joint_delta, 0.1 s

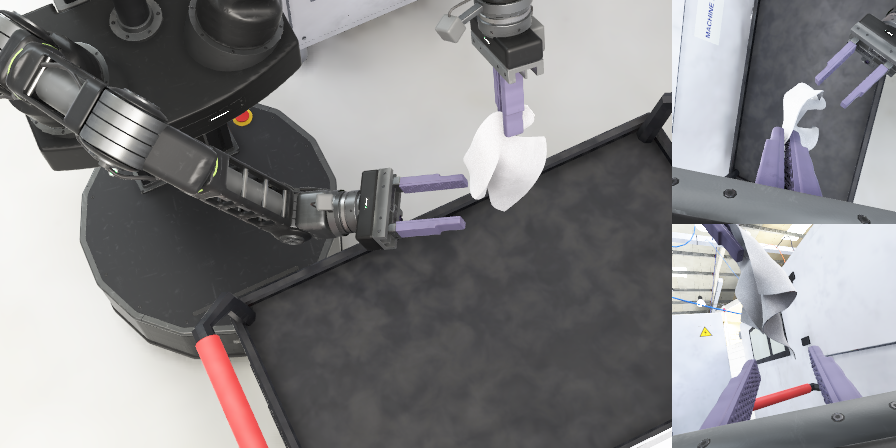R joints -28 70 3 96 147 81 -5, 546 298 1079, 47 80 37, 86 -51 1, 54. L joints 80 6 77 78 164 -72 -102, 547 366 1260, 46 -10 -88, -88 4 -47, 4. Torso joints 587. Camera 1101 -72 2539, -38 13 -92, 42 91 -5

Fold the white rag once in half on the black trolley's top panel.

R563554584453446499443500 L649518653501500493441502 T499
